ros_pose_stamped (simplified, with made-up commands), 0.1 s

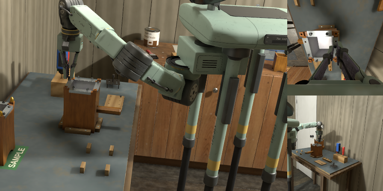R 628 -102 231, 0 -1 -100, 96 -28 0, 8. Base. Camera 743 1423 816, -24 -89 -39, -97 21 10
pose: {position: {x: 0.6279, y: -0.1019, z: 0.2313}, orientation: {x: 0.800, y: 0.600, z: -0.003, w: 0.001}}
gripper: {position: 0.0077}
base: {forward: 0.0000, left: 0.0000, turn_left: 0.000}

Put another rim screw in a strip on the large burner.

pose: {position: {x: 0.6321, y: -0.0981, z: 0.2245}, orientation: {x: 0.794, y: 0.608, z: 0.000, w: -0.001}}
gripper: {position: 0.0000}
base: {forward: 0.0001, left: 0.0000, turn_left: 0.000}
